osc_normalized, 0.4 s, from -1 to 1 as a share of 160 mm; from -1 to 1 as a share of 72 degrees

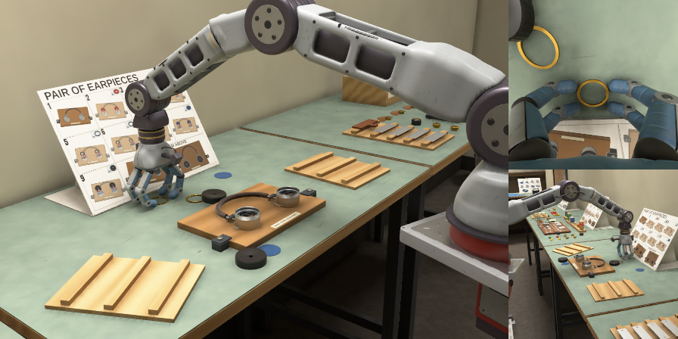R 598 -670 820, -1 0 -100, 95 32 -1, 41, tips 19 -29 131, 18 28 131, -18 28 131, -18 -28 131. Camera 1047 502 1336, -49 -80 -34, -85 53 -2

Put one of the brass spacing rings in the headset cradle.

[0.001, -0.001, -0.009, 0.000, 0.000, 0.000, 0.41, 0.000, 0.028, -0.007, 0.000, -0.016, 0.000, 0.000, -0.013, 0.000, 0.000, 0.020, -0.001]
